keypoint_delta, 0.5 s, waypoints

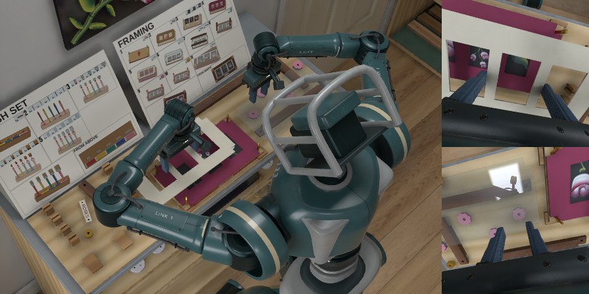R 159 1482 1173, -2 100 -1, -74 -2 -68, 37. L -65 1496 955, -1 100 0, -74 0 -67, 96. Base. Camera 1588, 3 83 55, 100 -3 0

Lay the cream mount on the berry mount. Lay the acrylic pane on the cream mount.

R558477579501500502500501502 L575509531509501510492501493 B500500500
